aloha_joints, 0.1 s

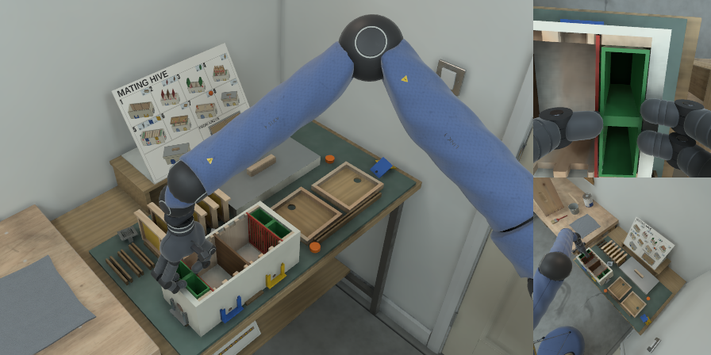R joints -21 127 -16 94 -45 30 96, 604 -817 150, 3 -1 -100, 97 23 3, 30, tips 0 -28 159, 15 25 160, -15 25 161. Torso joints 624. Base. Camera 818 -18 1189, -36 -65 -66, -87 49 -1
[-0.359, 2.222, -0.275, 1.644, -0.789, 0.531, 1.677, 0.20, 0.000, -0.028, 0.159, 0.015, 0.025, 0.160, -0.015, 0.025, 0.161, 0.624, 0.000, 0.000, 0.000]

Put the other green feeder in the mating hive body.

[-0.361, 2.216, -0.273, 1.648, -0.786, 0.522, 1.679, 0.10, 0.000, -0.022, 0.156, 0.015, 0.020, 0.159, -0.015, 0.019, 0.159, 0.624, 0.000, 0.000, 0.000]
